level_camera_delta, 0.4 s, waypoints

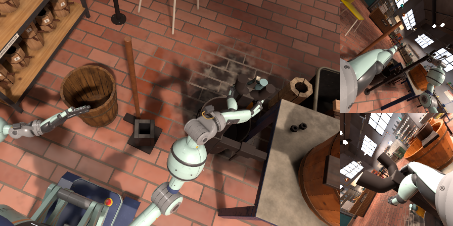R 295 676 368, 36 10 93, 93 2 -37, 73, tips 15 8 124, 21 106 124, 4 85 125, -12 86 122. L -309 919 310, 89 0 -45, -45 -3 -89, 28, tips 55 -104 75, 26 -140 101, 5 -154 102, -18 -145 97. Camera 1719, 6 92 39, 100 -7 0

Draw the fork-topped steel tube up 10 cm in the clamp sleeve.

R500500500500500500486t500505500i500488501m500493500r500493500 L500500500500500500501t500500500i501498497m500500500r500500500
